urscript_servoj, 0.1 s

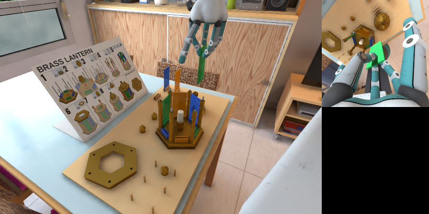R joints 17 9 116 0 54 143, 491 -131 299, 1 0 -100, -94 -35 -1, 3, tips 0 -9 146, 94 -31 143, 7 7 147, -6 7 148, -93 -30 143. Torso joints 693. Camera 146 329 488, 63 -52 -58, -64 -77 -1
servoj([0.2961, 0.1589, 2.0275, 0.0007, 0.9454, 2.4926])
rq_move(251)
set_thumb([0.000, -0.009, 0.146])
set_index([0.094, -0.031, 0.143])
set_middle([0.007, 0.007, 0.147])
set_ring([-0.006, 0.007, 0.148])
set_little([-0.093, -0.030, 0.143])
set_torso([0.693])

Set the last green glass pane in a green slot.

servoj([0.2411, 0.0057, 2.1700, 0.0044, 0.9664, 2.5458])
rq_move(255)
set_thumb([0.000, -0.004, 0.144])
set_index([0.094, -0.030, 0.143])
set_middle([0.002, 0.003, 0.143])
set_ring([0.000, 0.000, 0.143])
set_little([-0.093, -0.031, 0.143])
